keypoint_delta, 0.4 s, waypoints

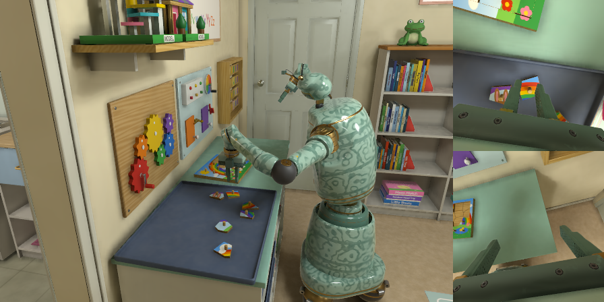R 334 388 1992, -54 83 14, 25 0 97, 110. L 21 610 1306, 3 100 9, 94 1 -33, 26. Base. Camera 686, 0 34 94, 100 1 0

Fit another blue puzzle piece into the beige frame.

R500500500500501501500501501 L502515467501500511498501499 B500500500
